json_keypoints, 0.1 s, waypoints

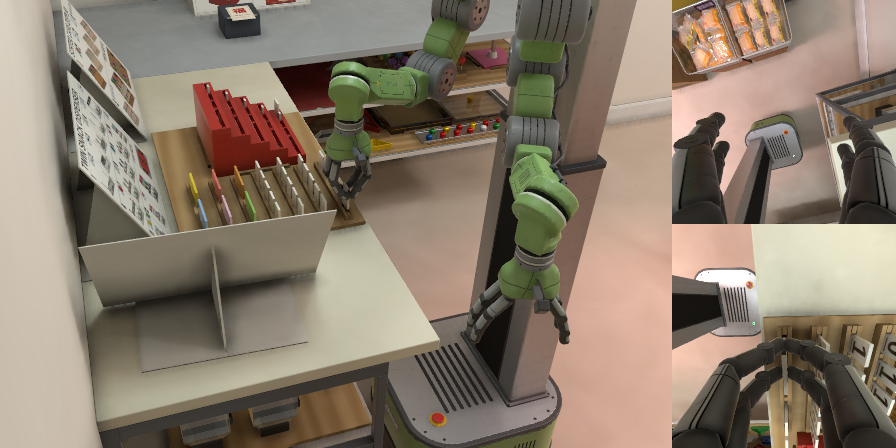R 365 -21 937, 0 0 -100, 100 1 0, 0, tips 19 -5 146, 18 7 146, -18 9 147, -18 -7 147. L 244 507 971, 0 0 -100, 95 -32 0, 126, tips 18 74 147, 18 -74 147, -18 -74 147, -18 74 147. Base. Camera 840 1282 1872, -26 -76 -60, -95 32 2
{"right": {"points": [365.0, -21.3, 1057.4, 355.0, -21.3, 937.4, 375.0, -21.2, 937.4], "thumb": [18.9, -5.0, 146.2], "index": [18.4, 6.6, 145.9], "middle": [-18.4, 9.0, 146.9], "ring": [-18.4, -7.1, 147.2]}, "left": {"points": [244.0, 506.8, 1090.7, 313.4, 483.6, 970.7, 175.1, 530.5, 970.6], "thumb": [18.4, 74.0, 146.6], "index": [18.4, -74.1, 146.5], "middle": [-18.4, -74.1, 146.5], "ring": [-18.4, 74.1, 146.5]}, "base": [0.0, 0.0, 0.000]}

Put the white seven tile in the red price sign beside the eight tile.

{"right": {"points": [365.2, -21.2, 1097.4, 355.0, -21.4, 977.5, 375.0, -21.2, 977.4], "thumb": [17.9, 3.0, 142.2], "index": [18.4, -5.5, 139.9], "middle": [-18.4, -7.0, 139.9], "ring": [-18.4, 8.9, 139.1]}, "left": {"points": [243.9, 507.5, 1090.9, 313.2, 483.2, 971.1, 174.9, 530.5, 970.7]}, "base": [0.4, 0.5, 0.000]}
